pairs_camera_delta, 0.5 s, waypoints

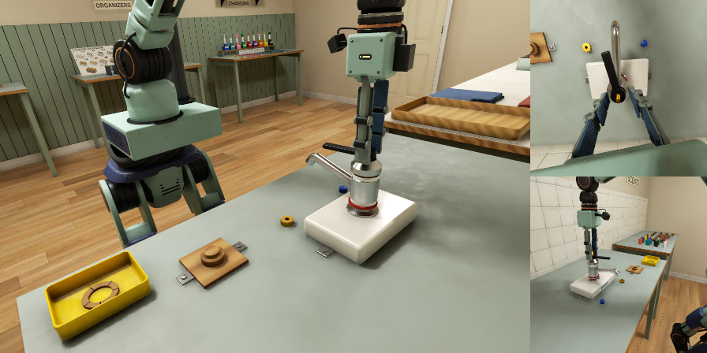R 182 -53 541, 6 90 44, 61 -38 69, 44. Base. Camera 374, -6 -90 -44

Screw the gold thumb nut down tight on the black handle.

position x=-14 y=-47 z=-21 rotation rx=+0.0 ry=+0.9 rz=+0.4
